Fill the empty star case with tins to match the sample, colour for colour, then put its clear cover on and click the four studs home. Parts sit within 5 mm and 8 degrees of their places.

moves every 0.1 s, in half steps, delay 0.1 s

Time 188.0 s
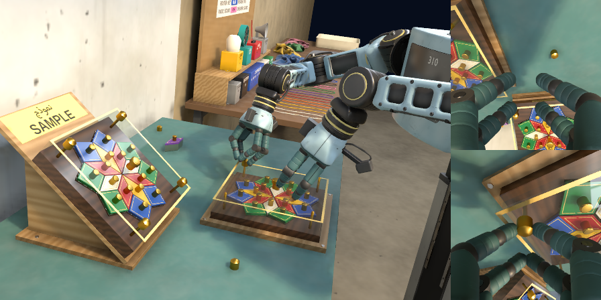C521 R522609520473591468576500435012t519485630i519513631m481506628r481494628e578563603 L541588439462591518457500410020t518518631i519482631m481482631r481518631e614530374

hold
R502502502t500530482
R502508502i500457465
R502514502
R502518502
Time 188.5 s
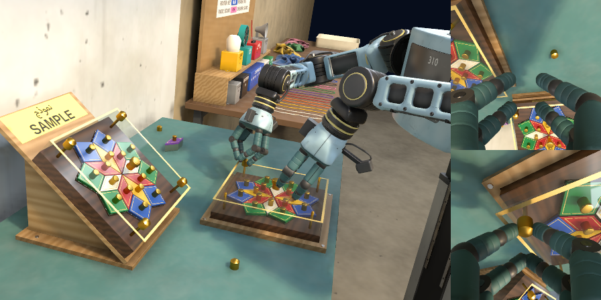C521 R522610520472591468576500435010t518486630i519513631m481505628r481496628e578563603 L541588439462591518457500410020t518518631i519482631m481482631r481518631e614530374

R502520500
hold
R500512502
R500506502
R500502502e498494502
R500498502
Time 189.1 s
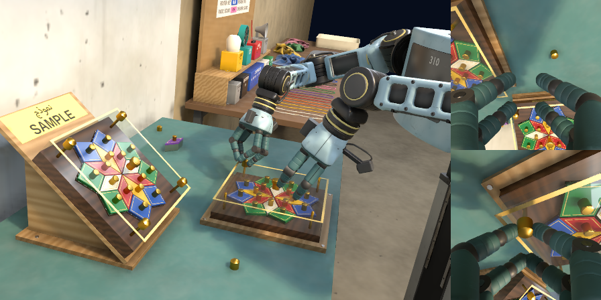C521 R522610520472591468576500435010t518486630i519513631m481505628r481496628e578563602 L541588439462591518457500410020t518518631i519482631m481482631r481518631e614530374

R502496502
hold
hold
hold
hold
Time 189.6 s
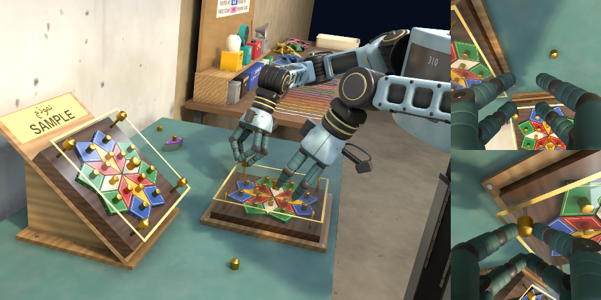C521 R522610520473591468576500435010t519486630i519513631m481505628r481496628e578562603 L541588439462591518457500410020t518518631i519482631m481482631r481518631e614530374

hold
R502496502
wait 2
Rt500516493i500475487m500481488r500519488
Rt499500500i500499500m500501500r500501500
Rt500498500i500502500m500502500r500498500
Rt500496500i500503500m500503500r500496500
Ri500502499
hold
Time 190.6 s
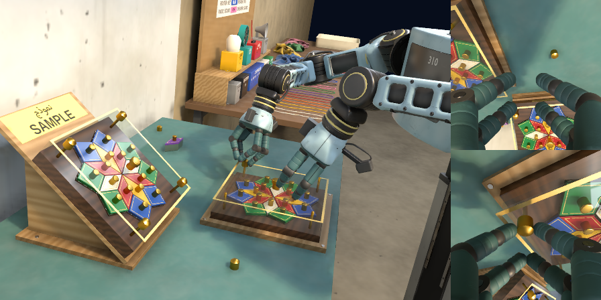C521 R522609520472591468576500435016t518483630i519516631m481508628r481493628e578562603 L541588439462591518457500410020t518518631i519482631m481482631r481518631e614530374

Rt500502500m500501500
Rt500501500i500502500m500507501r500493501
R503486505t500498500i500504500m500510502r500490502
R505462513t500497501m500510503r500490503
R510450539t500497501m500507502r500493502
R519454576500498500500m500504501r500496501
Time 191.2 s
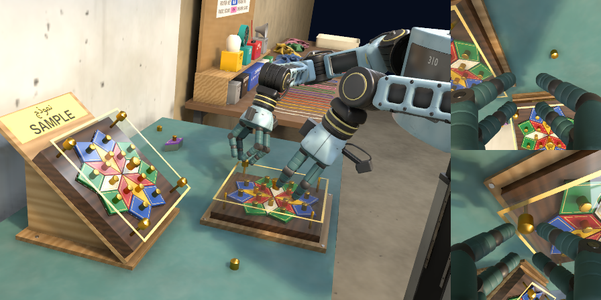C521 R522608521473591468576500435022t518481630i519519631m481516630r481484630e578561603 L541588439462591518457500410020t518518631i519482631m481482631r481518631e614530374

R526472609500496500500t500499500
R532486630m500502500r500498500
R534494638500496500500
R534498638
R534500638500496498500
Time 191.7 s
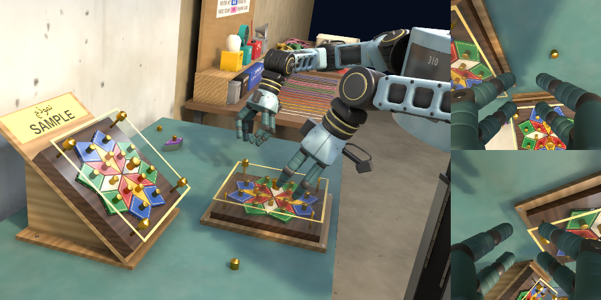C521 R527601541473590467577500437025t518479631i519521631m481521631r481479631e592552617 L541588439462591518457500410020t518518631i519482631m481482631r481518631e615530374

R534500638500496498500
R534498638500496500500
R534498638502496500500
R534498638
R532498638502496500500
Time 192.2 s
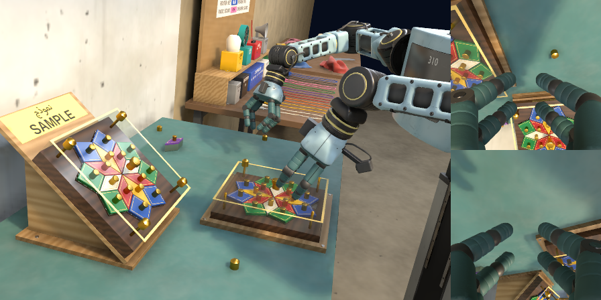C521 R534602570474590466579500439025t518479631i519521631m481521631r481479631e613535626 L541588439462591518457500410020t518518631i519482631m481482631r481518631e614530374

R532500638e559456498
R534500638500496500500
R534500638
R536500636500496500500
R531512624
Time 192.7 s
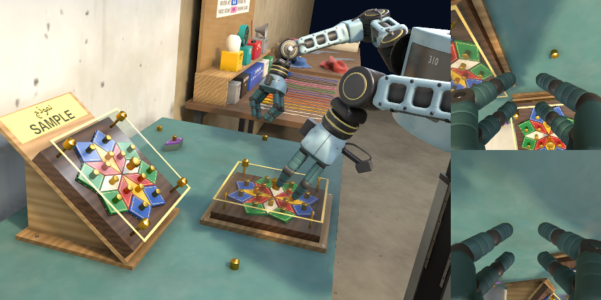C521 R540602599475590466580500441025t518479631i519521631m481521631r481479631e626525626 L541588439462591518457500410020t518518631i519482631m481482631r481518631e614530374

R526534601
R519556572502498500500
R512570538
R505572515
R505568503
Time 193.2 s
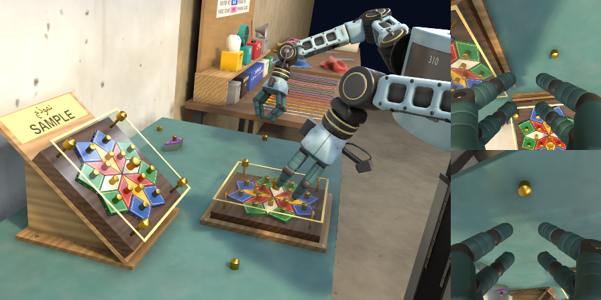C521 R545609619475590465582500442025t518479631i519521631m481521631r481479631e626526626 L541588439462591518457500410020t518518631i519482631m481482631r481518631e614530374

R502552500
R504530499
hold
hold
hold
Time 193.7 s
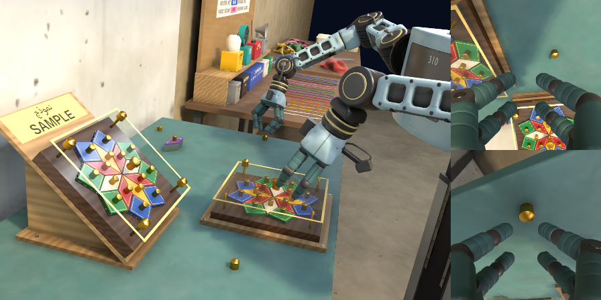C521 R545619619475590465582500442025t518479631i519521631m481521631r481479631e623529626 L541588439462591518457500410020t518518631i519482631m481482631r481518631e614530374

hold
hold
hold
R502498498
R501498496
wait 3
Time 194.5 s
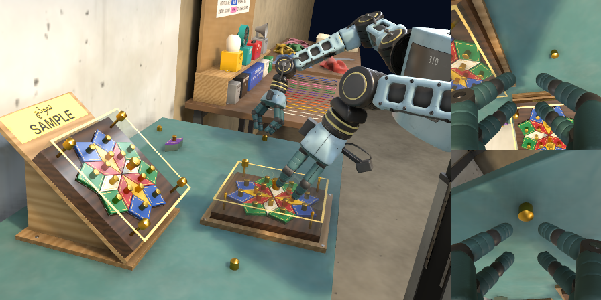C521 R545619619475591466582500442025t518479631i519521631m481521631r481479631e623529626 L541588439462591518457500410020t518518631i519482631m481482631r481518631e614530374

R502510500
R502520500
R504530499
R504530499
R504520499
hold
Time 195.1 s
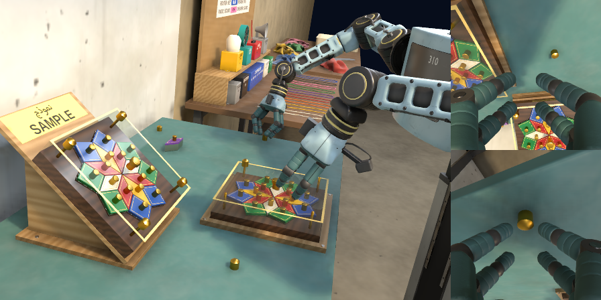C521 R545623619476591465582500442025t518479631i519521631m481521631r481479631e621530627 L541588439462591518457500410020t518518631i519482631m481482631r481518631e614530374

hold
Rt500505500i500496500m500496500r500504500
hold
hold
Rt500504500i500496500m500496500r500504500
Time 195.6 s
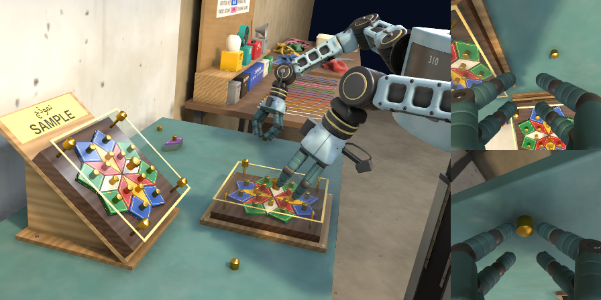C521 R545625619475591466582500442020t518482631i519518631m481519631r481481631e621531627 L541588439462591518457500410020t518518631i519482631m481482631r481518631e614530374

Ri500496500m500496500r500504500
Rt500502499i500498499m500498499r500502499
Rt500504498i500493498m500494498r500506498
Ri500493497
R502494500t500505498i500492497m500494498r500506498
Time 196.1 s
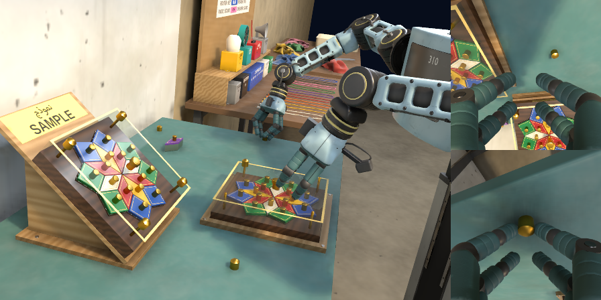C521 R545625619475591466582500442015t518485631i519516631m481514630r481486630e621531627 L541588439462591518457500410020t518518631i519482631m481482631r481518631e614530374

R502470498t500505499
R501444494500498500500i500493498
R507422474500492500500m500499500r500501500
R514416446500482500500e534470495
R523432412500472500500e532478496
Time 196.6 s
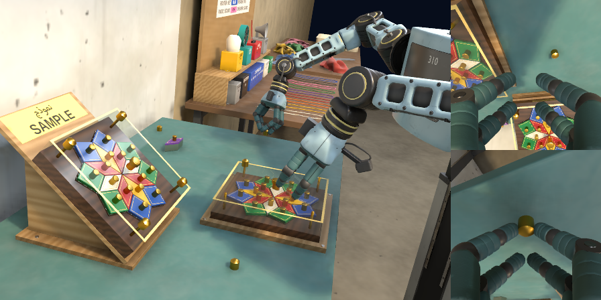C521 R545619618476591466582500443014t518485631i519515630m481509628r481491628e624528626 L541588439462591518457500410020t518518631i519482631m481482631r481518631e614530374

R528454384500462500500
R533474369498456500500
R533482363498454498500
R535484362498454498500
R537484362498454498500
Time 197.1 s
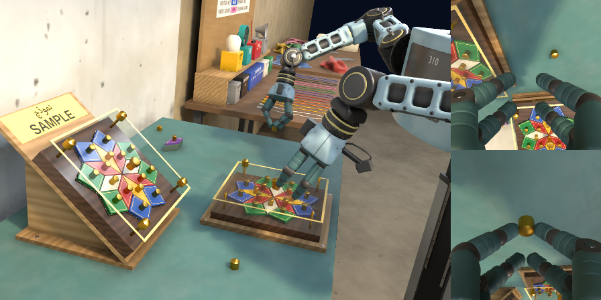C521 R551608596485591461594501465014t518486631i519516631m481509628r481491628e628524626 L541588439462591518457500410020t518518631i519482631m481482631r481518631e614530374

R537484362498452500500
R535484362498452500500
R535486362498454500500
R535486362498454500500
R536486364498454500500
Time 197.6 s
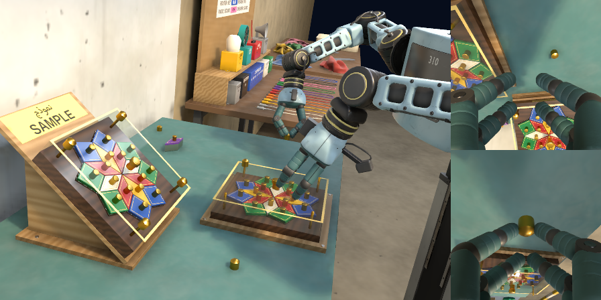C521 R558605567499591458600500498014t518486631i519516631m481509628r481491628e621529626 L541588439462591518457500410020t518518631i519482631m481482631r481518631e614530374

R536486364498454500500
R534490365498454500500
R534492365500456500500e388592459
R534496367500456500500
R536498366500454500500
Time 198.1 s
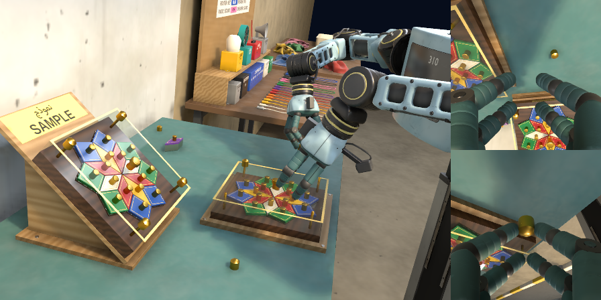C521 R566603539513591460595500531014t518486631i519516631m481509628r481491628e603545623 L541588439462591518457500410020t518518631i519482631m481482631r481518631e614530374

R536498366498454500500
R535500370498456500500
R530508394498464500500
R523518422498474500500
R514518456498486500500
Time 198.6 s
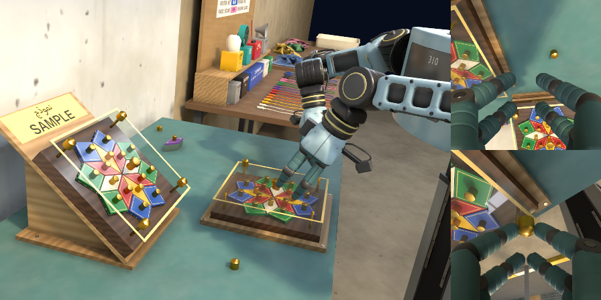C521 R572603512525591466581500559014t518486631i519516631m481509628r481491628e579561604 L541588439462591518457500410020t518518631i519482631m481482631r481518631e614530374

hold
hold
R502500502
hold
hold
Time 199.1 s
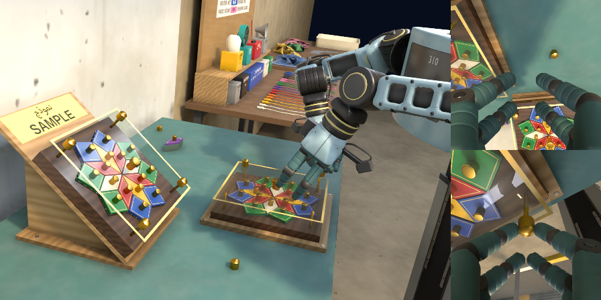C521 R574606507527590467577500564014t518486631i519516631m481509628r481491628e576564599 L541588439462591518457500410020t518518631i519482631m481482631r481518631e614530374

hold
hold
R503500504
hold
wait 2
R500500502
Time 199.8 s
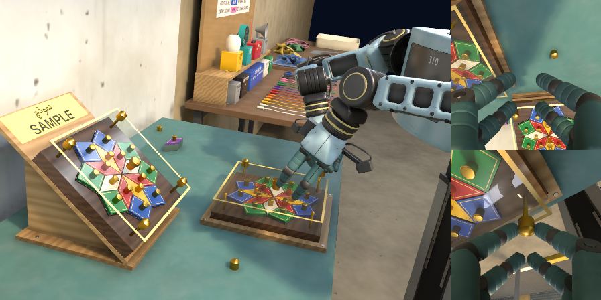C521 R574606507527590467577500564014t518486631i519516631m481509628r481491628e576564599 L541588439462591518457500410020t518518631i519482631m481482631r481518631e614530374

R498502502
R498504502
R500506502
R502508502
R502510502
R502512502
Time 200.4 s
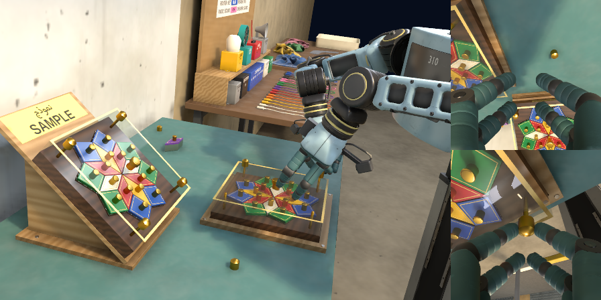C521 R574607507527590467577500564014t518486631i519516631m481509628r481491628e576565600 L541588439462591518457500410020t518518631i519482631m481482631r481518631e614530374

R502514500
hold
R502506500
hold
hold
